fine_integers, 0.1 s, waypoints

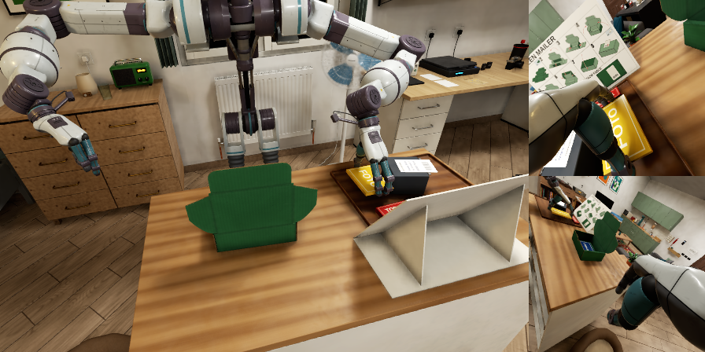R 520 -503 198, 10 13 -99, 71 69 16, 24, tips 21 27 153, 22 89 154, 8 55 93. L 547 347 55, 0 5 -100, -99 -11 0, 119, tips 21 21 148, 30 -135 150, 6 -136 151. Base. Camera 1293 -69 640, -81 7 -57, 13 99 -5
52022,-50335,19810,11971,28463,2472,2388,2111,2746,15283,2244,8872,15433,811,5475,9332,54658,34711,5507,-23118,20801,527,11900,2097,2104,14811,3012,-13471,14999,551,-13571,15081,0,0,0

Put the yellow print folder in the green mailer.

52014,-50353,19799,11820,28530,2589,2323,2130,2719,15273,2224,8866,15428,796,5450,9364,55167,33506,11926,-23161,20806,312,11900,2064,1252,15059,2989,-12675,15236,556,-13346,15159,-81,-62,-7
